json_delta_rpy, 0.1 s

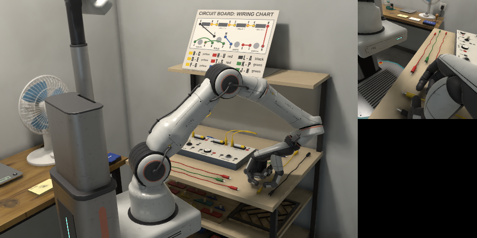R 473 -112 765, -41 -14 -90, -34 94 0, 4, tips 24 48 154, 25 85 156, 9 62 104, -14 57 92, -30 55 83. Camera -537 -967 1519, 56 75 -34, 79 -61 -5

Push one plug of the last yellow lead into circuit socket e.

{"arm": {"position": {"x": -1.1, "y": -0.4, "z": -5.2}, "grip": 0.02, "thumb": {"thumb_x": 0.1, "thumb_y": 1.6, "thumb_z": -0.3}, "ring": {"ring_x": 0.0, "ring_y": -0.2, "ring_z": 0.9}}}
